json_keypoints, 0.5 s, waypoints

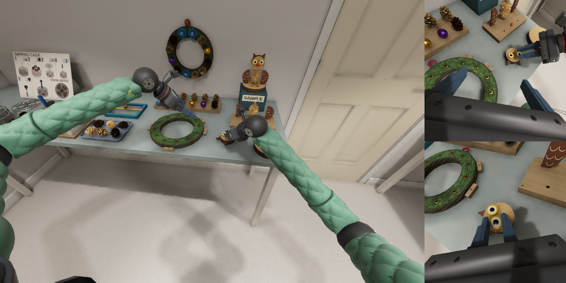R 784 25 57, 55 46 -69, 64 -77 0, 24. L 776 222 187, 38 -55 -74, -82 -57 0, 110. Base. Camera 145 15 586, 73 11 -67, 15 -99 0
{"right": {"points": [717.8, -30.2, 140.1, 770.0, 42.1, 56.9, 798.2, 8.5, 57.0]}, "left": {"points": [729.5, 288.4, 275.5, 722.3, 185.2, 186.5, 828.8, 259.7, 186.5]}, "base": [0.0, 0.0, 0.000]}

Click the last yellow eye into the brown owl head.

{"right": {"points": [717.7, -30.0, 119.6, 777.6, 33.1, 36.3, 790.4, 17.8, 36.4]}, "left": {"points": [729.1, 288.7, 275.9, 721.9, 185.4, 186.9, 828.4, 259.9, 186.8]}, "base": [0.1, -0.1, 0.000]}
